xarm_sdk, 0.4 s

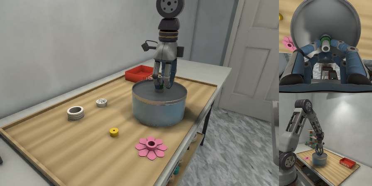R 741 139 131, 0 0 -100, 13 -99 0, 21, tips 18 -18 147, 18 20 147, -18 6 143, -18 -6 143. Base. Camera 509 640 362, 50 -75 -44, -83 -56 1
arm.set_servo_cartesian([740.5, 138.8, 131.3, 179.8, 0.2, 7.5])
arm.set_gripper_position(144)
arm.move_thumb(18.2, -17.6, 146.6)
arm.move_index(18.4, 19.8, 146.8)
arm.move_middle(-18.4, 5.7, 142.7)
arm.move_ring(-18.4, -6.0, 142.7)
base.move(0.0, 0.0, 0.0)

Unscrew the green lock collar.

arm.set_servo_cartesian([750.1, 124.8, 131.4, 180.2, 0.3, 64.0])
arm.set_gripper_position(43)
arm.move_thumb(18.1, -3.9, 140.9)
arm.move_index(18.4, -0.5, 139.0)
arm.move_middle(-18.4, -1.4, 139.6)
arm.move_ring(-18.4, 2.1, 138.6)
